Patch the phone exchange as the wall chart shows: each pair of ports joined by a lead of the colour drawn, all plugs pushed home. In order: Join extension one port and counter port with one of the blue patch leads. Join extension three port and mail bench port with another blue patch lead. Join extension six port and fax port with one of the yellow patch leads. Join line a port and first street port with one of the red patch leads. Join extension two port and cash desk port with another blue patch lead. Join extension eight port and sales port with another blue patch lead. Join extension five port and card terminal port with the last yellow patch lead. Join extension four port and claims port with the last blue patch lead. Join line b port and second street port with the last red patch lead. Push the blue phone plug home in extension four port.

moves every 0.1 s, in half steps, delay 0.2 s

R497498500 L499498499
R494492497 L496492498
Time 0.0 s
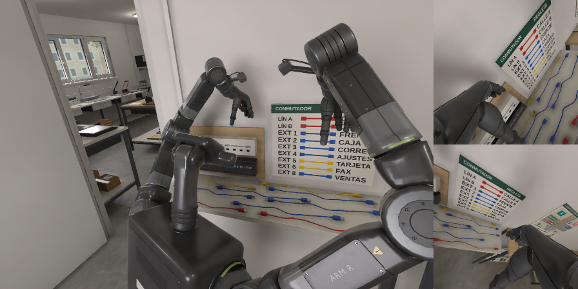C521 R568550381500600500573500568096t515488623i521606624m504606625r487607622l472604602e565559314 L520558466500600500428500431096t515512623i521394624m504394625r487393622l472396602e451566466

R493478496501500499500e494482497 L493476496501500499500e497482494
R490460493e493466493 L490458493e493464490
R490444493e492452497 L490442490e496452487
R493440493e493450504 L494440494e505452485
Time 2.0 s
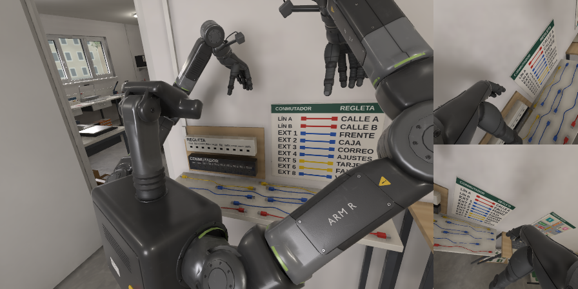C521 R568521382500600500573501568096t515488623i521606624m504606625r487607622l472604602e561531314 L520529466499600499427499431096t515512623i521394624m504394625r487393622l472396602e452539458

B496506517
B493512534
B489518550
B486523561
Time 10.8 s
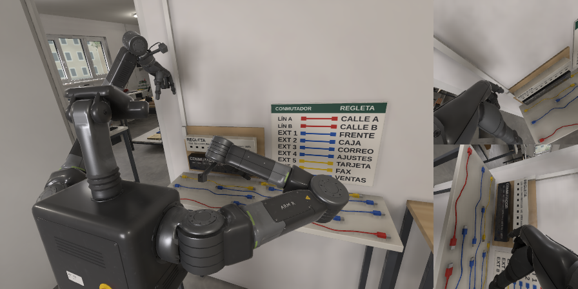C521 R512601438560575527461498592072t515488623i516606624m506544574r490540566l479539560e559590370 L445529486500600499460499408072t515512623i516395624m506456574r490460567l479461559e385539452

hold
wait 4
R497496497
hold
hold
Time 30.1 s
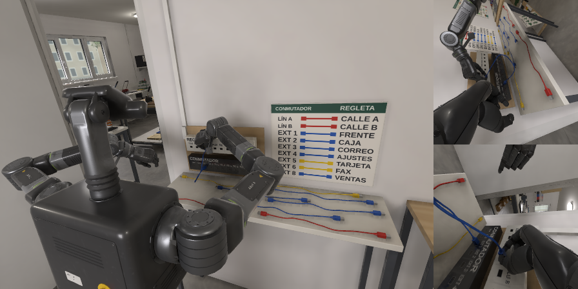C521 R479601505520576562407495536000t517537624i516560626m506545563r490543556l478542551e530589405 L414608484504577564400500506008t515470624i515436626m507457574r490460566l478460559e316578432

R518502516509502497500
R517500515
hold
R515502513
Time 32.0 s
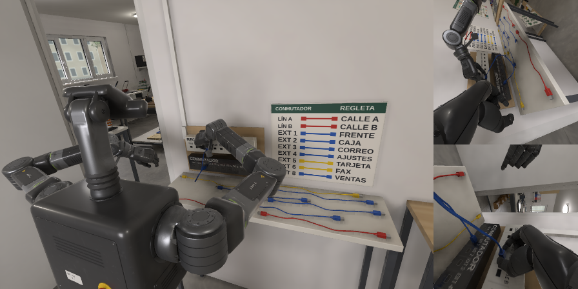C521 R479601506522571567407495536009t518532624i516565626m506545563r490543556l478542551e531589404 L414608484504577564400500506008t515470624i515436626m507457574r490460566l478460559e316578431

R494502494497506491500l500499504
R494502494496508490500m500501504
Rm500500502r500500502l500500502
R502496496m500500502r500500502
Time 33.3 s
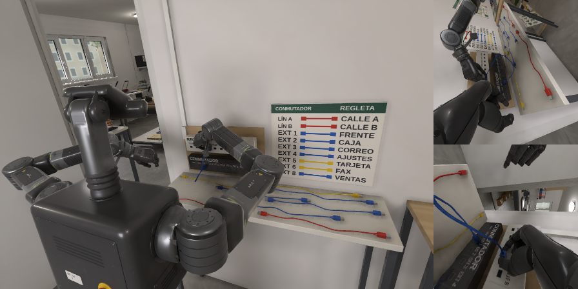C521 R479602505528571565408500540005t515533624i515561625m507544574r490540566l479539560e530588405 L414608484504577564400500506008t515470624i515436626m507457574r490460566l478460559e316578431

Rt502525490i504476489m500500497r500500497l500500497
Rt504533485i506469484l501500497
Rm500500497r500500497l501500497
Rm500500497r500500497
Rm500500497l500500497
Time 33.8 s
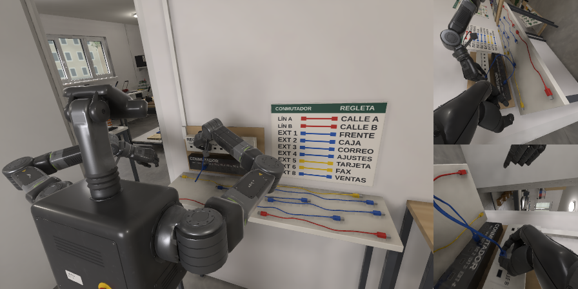C521 R479602505528571565408500540001t516535623i518558625m507544572r490540564l479539557e530588405 L414608484504577564400500506008t515470624i515436626m507457574r490460566l478460559e316578431

Rm500500497r500500497l500500498
R501498499m500500497l500501498
R504498502m500500497r500501497l500501498
R508498506
R510498510m500500497r500501498l500501498
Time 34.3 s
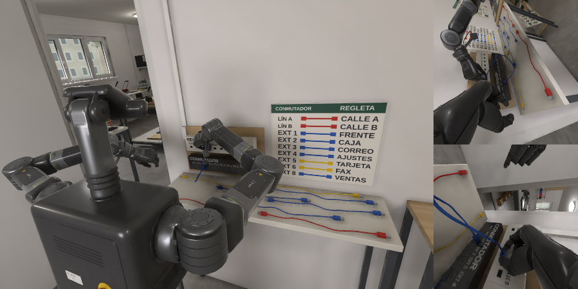C521 R479602505528571565408500540001t515536623i516558625m507544567r490540559l479540553e530588405 L414608484504577564400500506008t515470624i515436626m507457574r490460566l478460559e316578431

R512500513
R517500515
Rm500501499r500501499l500501499
hold
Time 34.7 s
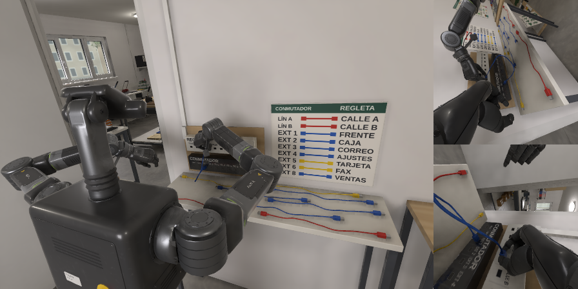C521 R479602506528571564408500539001t517536623i517558625m507544564r490541557l478541551e529588405 L414607483504576564400500506008t515470624i515436626m507457574r490460566l478460559e316578431

hold
R511502509t501516494i502483493
R507500504t499500500i500499500m500499500r500499500l500499500
R504500502t500499500i500501500
R500500497t500499500i500502500
Rt500499500i500501500
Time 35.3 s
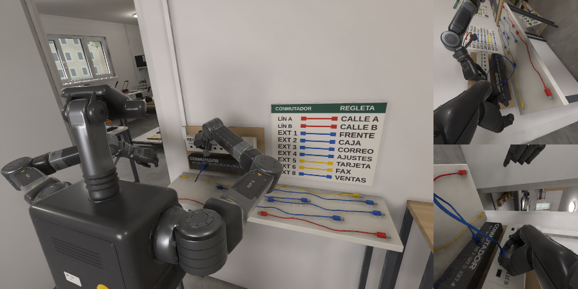C521 R479602506528571565408500539002t517535623i516559625m507545563r490541556l478542551e529588405 L414607483504576564400500506008t515470624i515436626m507457574r490460566l478460559e316578431

Rt500499500i500501500
R500496494
hold
hold
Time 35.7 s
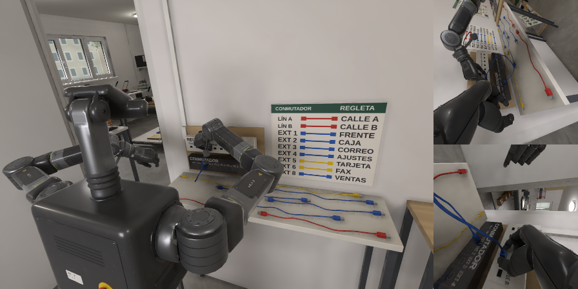C521 R479602506528571564408500540005t517533624i516561625m507544563r491541556l478541551e529588405 L415608484504577564400500507008t515470624i515436626m507457574r490460566l478460559e316578432

hold
R499492496t500496500i500503500m500500503r500500502l501500501 Lt500503500i500497500
R497486491t499495500i499504500m500500506r500501505l501499505
R495476480i499504500r500499505 Lt500503500
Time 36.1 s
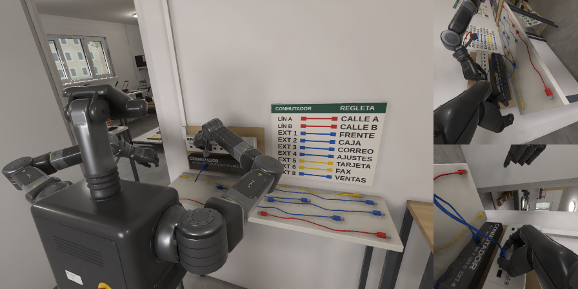C521 R479602506528571565408500540006t517532624i516562625m507544563r491541556l478541551e530588405 L414608484504577564400500506008t515470624i515436626m507457574r490460566l478460559e316578431

R494468467l500499503
R491460447t499499500m500500502r499500502l500499504
R492458428500502500500t499499501m499500502r500500502l500499504 L506496494500498500500
R505468410500510500500r500500502 L517498492500496500500
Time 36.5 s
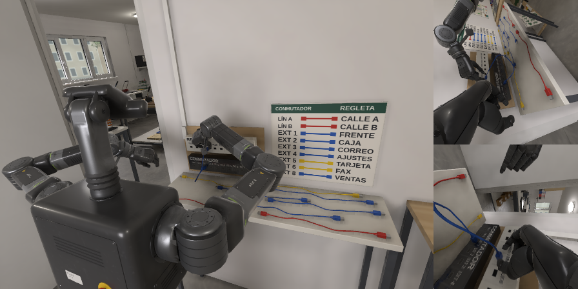C521 R478598502528571565408500540013t516528624i516566625m507544569r491540561l479540555e531586404 L414608484504577564400500506013t515473624i515434626m507456574r490460566l478460559e316578431

R522486399499516501500m500500502r500500502 L531500487500494500500
R549510395497526503500m500500502r500500502e562502441 L550502477500490500500
R572530396496534504500m500500502e565508429 L566502473500484500500
R586542396494540506500m500500502r500500502 L576502469500482500500
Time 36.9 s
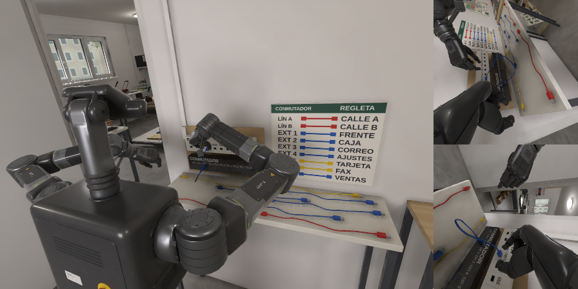C521 R478592486532571563411500545014t515527625i516567625m506544571r490540564l478539559e539584398 L417608483503577564400500504013t515473624i515434626m507456574r490460566l478460559e318577434

R590548395493542504500m500500502 L577504468500482500500e583472567
R592548396493544504500m500500502 L579504467500482500500
R593548400493544504500 L579504467500480500500
R600546416494544506500 L579512469500478500500
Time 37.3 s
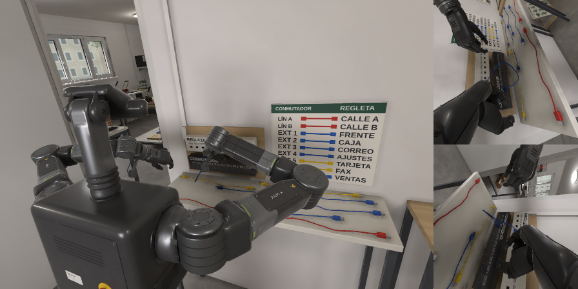C521 R494600465544574552425499566014t515527625i516567625m506544573r490540566l478539559e552587382 L431609477495577564400500493013t515473624i515434626m507456574r490460566l478460559e331573447

R609544435496542504500 L578520472499476499500
R623540463496542504500 L580532474497470497500
R630538486497542506500 L578540478497466497500e638506535
R637536502498540507500e514504440 L578548481496464496500e641512520
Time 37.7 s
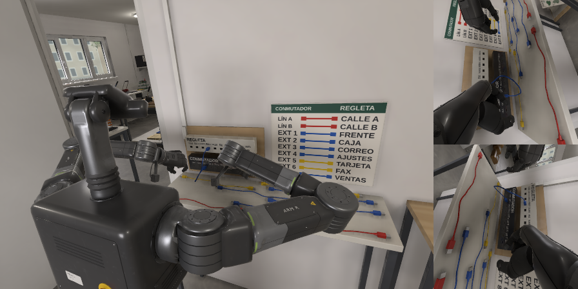C521 R518611446555577532451499587014t515527625i516567625m506544574r490540566l478539559e561591363 L449612471485578561403500475013t515473624i515434626m507456574r490460566l478460559e354570459

R640534508500540506500e510502452 L577548482496462496500
R638530512500538506500e505502468 L575548481496462496500
R637534513500538506500 L575550483496462496500
R627534512498538504500 L572548492496462496500
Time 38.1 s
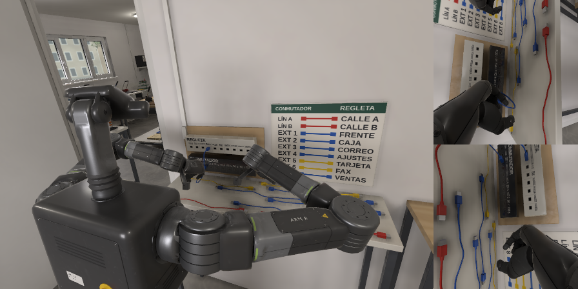C521 R547618446558580515478498597014t515527625i516567625m506544574r490540566l478539559e564593350 L465622467471580553413502451013t515473624i515434626m507456574r490460566l478460559e383573464

R613534511500538503500 L566544503496462496500
R582536513500536503500 L557536523497464497500
R551536513500534503500 L548528545497466497500
R522538512500534503500 L542522568497468497500
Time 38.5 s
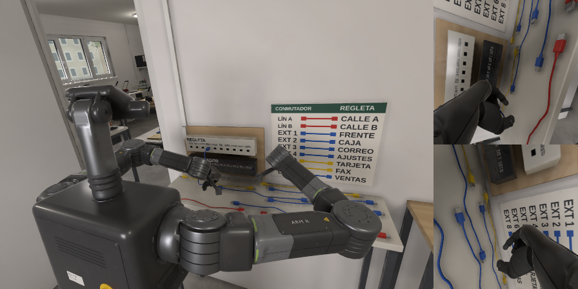C521 R572626447557582499504499600014t515527625i516567625m506544574r490540566l478539559e564595349 L479632466460582541430501429013t515473624i515434626m507456574r490460566l478460559e406580461

R507538510499534501500 L536518579497470497500e547512477
R501536510500530500500 L532512577499472499500e547514474
R500530508500526500500 L527510569500476497500e547526474
R498522504500518500500 L520508550500482497500e536528477
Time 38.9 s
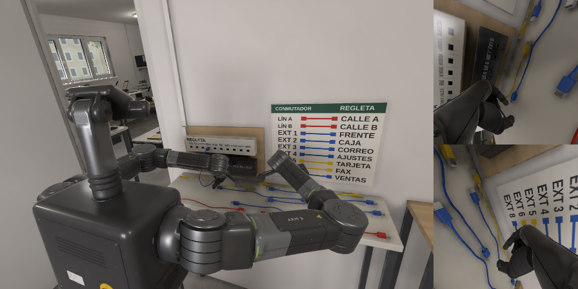C521 R577634449553584485528500596014t515527625i516567625m506544574r490540566l478539559e562599355 L488637479453583529448500415013t515473624i515434626m507456574r490460566l478460559e418585456

R497512503500512500500 L512504533500490497500
R497504500500506500500 L504498516501496499500
hold
hold
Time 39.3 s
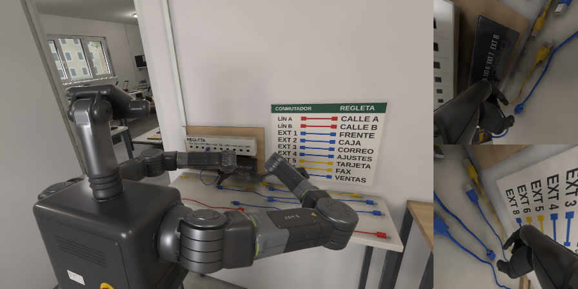C521 R578639450550584479540500592014t515527625i516567625m506544574r490540566l478539559e560601361 L492639488450584522458500409013t515473624i515434626m507456574r490460566l478460559e426589451

R497496500
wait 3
R496496501 L496496501
R494496503 L494496503
hold
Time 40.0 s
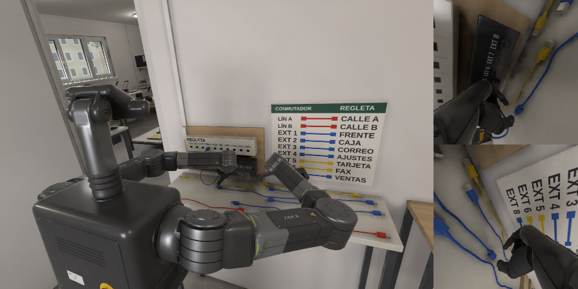C521 R578639450550584479540500592014t515527625i516567625m506544574r490540566l478539559e560601361 L492639488450584523458500409013t515473624i515434626m507456574r490460566l478460559e426589451

R496496498 L496498498
hold
hold
R499506499500502500500 L499506499
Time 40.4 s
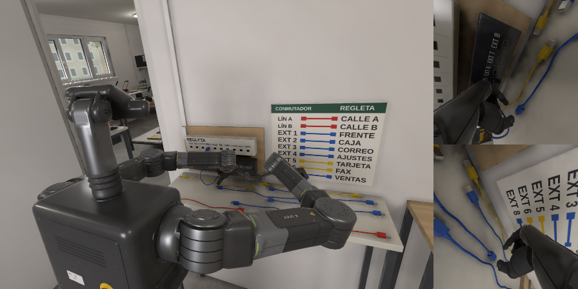C521 R577639451550584479540500592014t515527625i516567625m506544574r490540566l478539559e560601362 L491639488451584523458500409013t515473624i515434626m507456574r490460566l478460559e426589451

R499518496500504500500 L499518499
R499532496500506500500 L499532496499502499500
R499538496500506500500 L499538496
R497536497 L497534497
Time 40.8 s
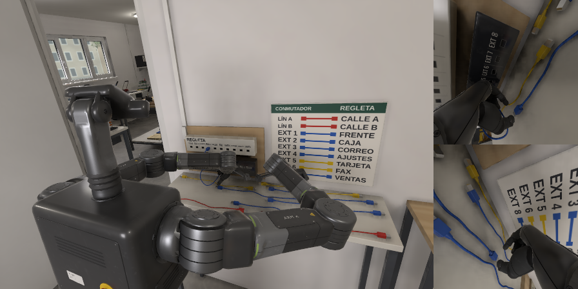C521 R577641450549584478541500591014t515527625i516567625m506544574r490540566l478539559e560602361 L492641488450584523458500409013t515473624i515434626m507456574r490460566l478460559e426590451

R499524499 L497524500
R499510499 L497508500
hold
Ri499500500 L497506500499500501500
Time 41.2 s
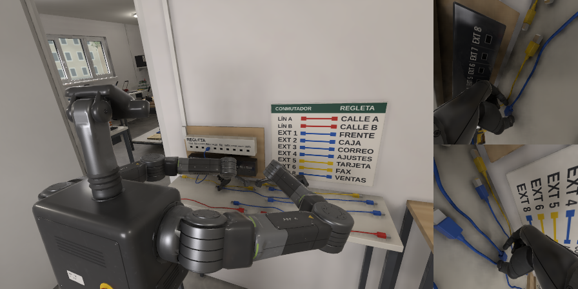C521 R577647450549584477543500590014t514526625i516567625m506544574r490540566l478539559e559605362 L492647488451584523458500409013t515473624i515434625m507456574r490460566l478460559e426594450

hold
Rt503501500 Lt501500500i500499500
Rt502506500i500496500 Lt501494500i501505500
hold
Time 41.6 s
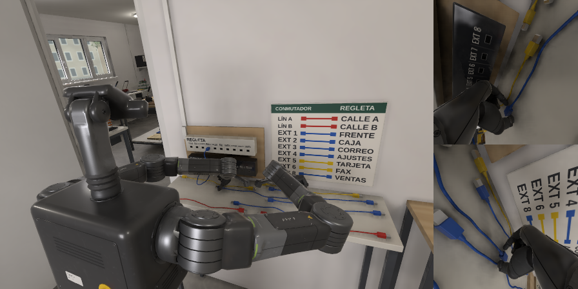C521 R577647450549584477543500590014t513526624i515566625m506544574r490540566l478539559e559605362 L492647488451584523458500409013t514473624i515434625m507456574r490460566l478460559e426594450

Ri501495500
Rt503507500i501494500 Lt501495500i501507500
Rt503507500 Lt501496500
Rt503505500 Lt501494498i501509497
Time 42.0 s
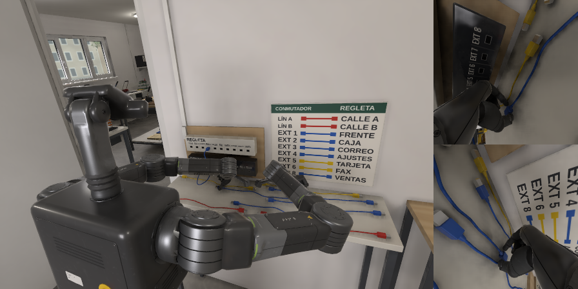C521 R577647450549584477543500590010t512529625i515564626m506544574r490540566l478539559e559605362 L492647488451584523457501409008t514468624i515435626m507457574r490460566l478460559e426594450

Rt503511497i502490497m500500499r500500499 Lt502478492i504525490m500500498r500500498l501500498
Rt504520493i503481493m500500497r500500497l501501498 Lt502483494i504521492m500500497r500500497
Rt504522492i503480492 Lt502479492i504523491m500500497l501500497
Ri503480492m500500497r500500497l501501497 Lt504472488i506530487m500500497r500500497
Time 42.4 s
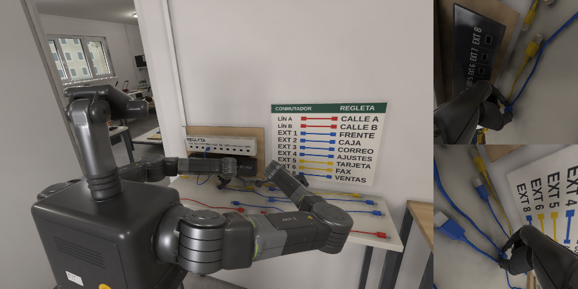C521 R577647450549584477543499590005t512532625i516560626m506544574r490540566l478539559e559605362 L492647488451584524457501410001t515464624i515439625m507456574r490460566l479460559e426594450

Rt505522492i504478491m500500497r500500497 Lt504473488i506529487m500500497r500500497l500500498
R497504497m500500497r500500497l500500498 L496504496t503474489m500500497r500500497l500500498
R497498497m500500497r500500497l500500498 L497498497t503478490i505525489m500500497r500500497l500500498
R494488497t504521492i503479492m500500497r500500497l500500498e504488502 L499486496t502480492i504523491m500500497r500500497l500499498
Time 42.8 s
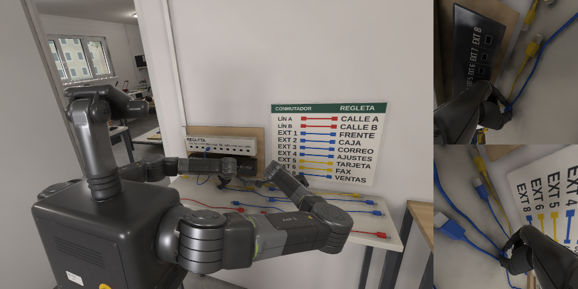C521 R578647450549584477543499590001t512535624i516559625m506544570r490540562l479540556e559605362 L492647488451584524457501409000t515463624i515440626m507456570r490460562l479460556e426594450

R492470497t504519493i503480492m500500497l500501498 L499468496t502482493i503521492m500500497l500499498
R492442494t504517494i503483494m500500497r500501497l500501498 L497444491t502488496i503515495m500500497r500499498l500499498
R485426490500498500500t503510497i502490497m500500497l500501498 L493426487500502500500t501494498i501509497m500500497l500499498e493458507
R473418487500492497500t503507498i499493497l500501498 L485420478501508501500i501508498m500499498e480452514
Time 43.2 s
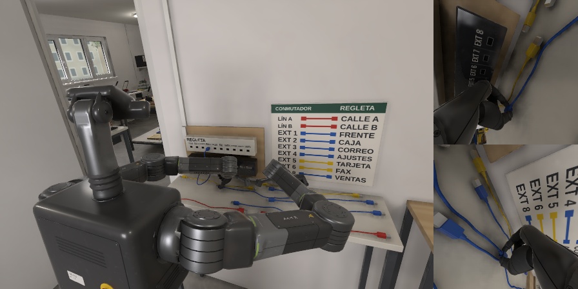C521 R577645450549584477543500590001t513536624i516559625m507544567r491540559l479540554e559603362 L492645488451584523457500410000t515463624i515439626m507456566r490460559l479460553e426593451

R454424483500478497500t503506499i499493498m500501499r499502499 L472422474501520501500r499498499
R428436480499462496500i500493498r499502500l500500501 L453438468503536503500t501491498i501509498m499500500
R402452478500446494500t501508498i500492498m500500501 L435452460506552503500t501490497i502512497
R382462477502434493500t501509497i501491497 L421464454506564503500t501488497i502513496
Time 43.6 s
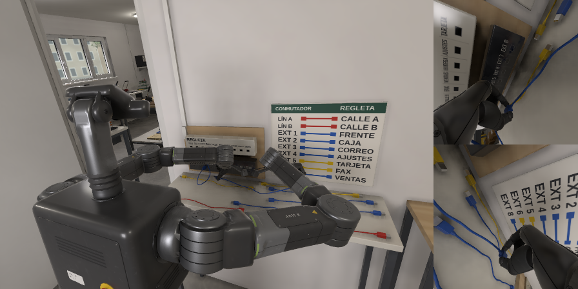C521 R572630448551584481537499593002t514535624i517559625m507544564r490541557l478541551e561598360 L490630484452584527451500413002t515464624i515439626m507455563r490459557l478459552e421584454

R369470476502424493500m499500500l500500499 L412470451506572506500i502514495m500499499r500499499e356478537
R366474475500420492500t501509497m500501499r500500499 L408474450506576506500t501489497i502513496e347478524
R369476478500422492500t501511497i502490497 L408476452506574506500t501490497i502512496e341482510
R372476481502422493500t501514496i502487496 L408478455504574504500t501491497i502510497e336488493
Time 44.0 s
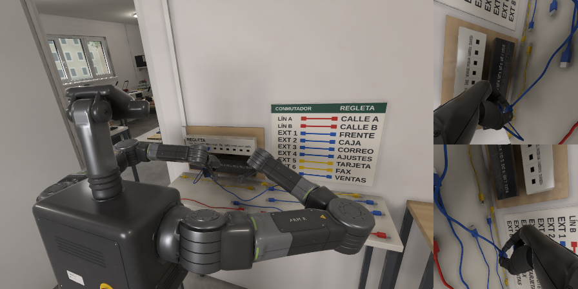C521 R550622444559581506493498600002t514534624i516559626m506544564r490543557l478541552e563596351 L476622476466581548420502440002t515464624i515440626m506456563r490458557l478458551e397579463

R374480490500428494500t501515495i502486495r500501499 L410484464504568504500t500493498i501508498m500501501r500500501e338496478
R381484508502438496500t501514495m500500499 L416490478503560503500t500494498m500501502l501500501e348502462
R385494532500448497500t502512496i502487495 L424498495503550500500i501507498m500501503r500501502l501501502e355506453
R391502551501458499500t502511497i502488496e478510587 L430508514500540500500t500495499i501507498m500500503r500501503
